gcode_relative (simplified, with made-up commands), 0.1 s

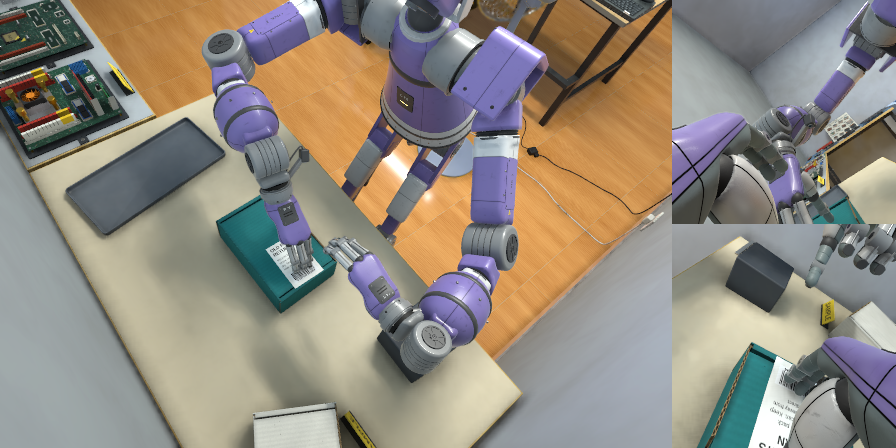R 482 61 94, -1 -5 -100, 30 95 -5, 96, tips 15 -12 123, 21 106 124, 4 101 126, -13 107 121. L 474 194 193, -10 -73 -68, 9 67 -74, 68, tips 15 -5 124, 21 -88 125, 4 -88 125, -13 -89 122. Base. Camera 798 361 960, -42 -27 -87, -68 73 10

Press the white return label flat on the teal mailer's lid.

T1 G91 G1 X0.7 Y3.9 Z0.4
T1 M100 (middle) 0.0 1.1 0.1
T2 G91 G1 X0.0 Y0.0 Z0.0 A0.0 B0.0 C0.0 S68.2
